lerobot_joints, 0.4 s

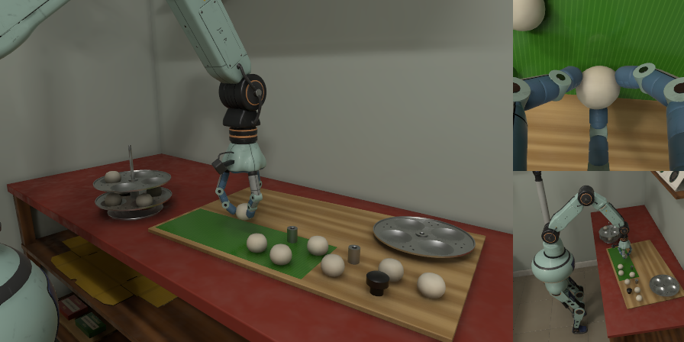R joints 4 39 102 1 34 -75, 500 -38 68, 0 0 -100, 33 94 0, 33, tips 0 -24 146, 21 12 146, -21 12 146. Torso joints 312. Base. Camera -65 -572 362, 72 64 -26, 66 -75 -1
{"j1.pos": 4.3, "j2.pos": 38.8, "j3.pos": 101.9, "j4.pos": 0.9, "j5.pos": 34.1, "j6.pos": -75.4, "grip.pos": 23, "thumb_x.pos": 0.0, "thumb_y.pos": -24.4, "thumb_z.pos": 146.0, "index_x.pos": 21.5, "index_y.pos": 12.4, "index_z.pos": 145.8, "middle_x.pos": -21.1, "middle_y.pos": 12.2, "middle_z.pos": 145.8, "t1.pos": 311.7, "forward.pos": 0.0, "left.pos": 0.0, "turn_left.pos": 0.0}

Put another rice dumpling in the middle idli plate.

{"j1.pos": -6.2, "j2.pos": 31.9, "j3.pos": 107.8, "j4.pos": -1.0, "j5.pos": 35.6, "j6.pos": -58.7, "grip.pos": 13, "thumb_x.pos": 0.0, "thumb_y.pos": -17.9, "thumb_z.pos": 144.0, "index_x.pos": 13.0, "index_y.pos": 6.9, "index_z.pos": 142.8, "middle_x.pos": -12.4, "middle_y.pos": 8.1, "middle_z.pos": 142.6, "t1.pos": 311.7, "forward.pos": 0.0, "left.pos": 0.0, "turn_left.pos": 0.0}
